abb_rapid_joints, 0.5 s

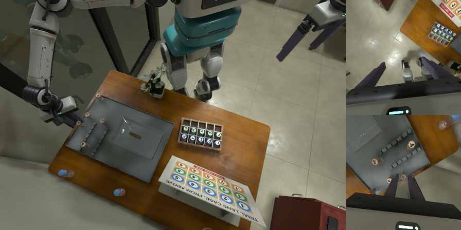R joints 29 101 -69 69 -63 59 -42, 231 -720 72, 0 1 -100, 7 -100 -1, 32. L joints 106 32 -74 97 -72 112 -109, 420 133 379, 0 0 -100, 0 -100 0, 128. Torso joints 366. Base. Camera 652 -419 852, -34 15 -93, 38 93 1
T_ROB_R: MoveAbsJ [29.2,101.1,-69.0,68.9,-63.0,58.8,-42.0], vmax, fine, tool0;
T_ROB_R: g_MoveTo 31.6;
T_ROB_L: MoveAbsJ [106.0,31.8,-74.0,97.4,-72.2,111.8,-109.0], vmax, fine, tool0;
T_ROB_L: g_MoveTo 128.0;
Set_torso [366.0];
Set_base [0.0,0.0,0.0];

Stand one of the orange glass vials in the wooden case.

T_ROB_R: MoveAbsJ [28.4,99.2,-70.7,68.0,-62.5,55.7,-42.3], vmax, fine, tool0;
T_ROB_R: g_MoveTo 9.6;
Set_base [0.1,-0.1,0.0];
